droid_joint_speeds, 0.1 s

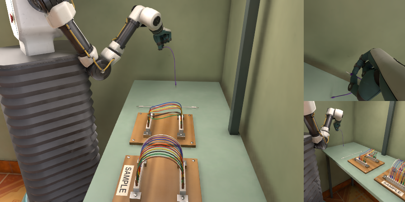R joints 24 -5 117 17 -93 -35, 530 -146 192, 27 -1 -96, 75 63 20, 0, tips 18 37 106, 20 52 108, 6 45 62, -10 43 56, -22 42 50. Torso joints 366. Base. Camera -227 -1154 513, 51 74 -44, 82 -57 -1

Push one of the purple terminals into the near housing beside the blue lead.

[-0.03, 0.16, 0.13, -0.42, 0.24, 0.09, 1.00, 0.007, 0.014, -0.006, 0.000, 0.000, 0.000, 0.000, 0.000, 0.000, 0.000, 0.000, 0.000, 0.000, 0.000, 0.000, 0.000, 0.000, 0.000, 0.00]
